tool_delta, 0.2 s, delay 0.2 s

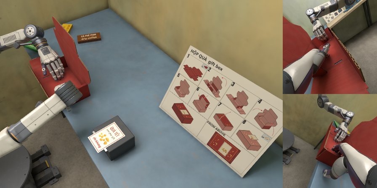R -335 771 614, -7 99 11, -51 -13 85, 54, tips 15 12 124, 21 82 125, 4 82 126, -13 82 122, -28 82 110. L -454 804 826, 13 97 -22, -60 25 76, 0, tips 56 -104 74, 21 -105 125, 4 -107 125, -12 -107 122, -28 -98 105. Camera 1604, 0 76 65, 100 1 0

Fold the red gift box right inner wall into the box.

R464503504500501493499t500500500i500501501m500500500r500499500l500501500 L500507514496504499500t499500501i500499500m499516501r500499500l500500500
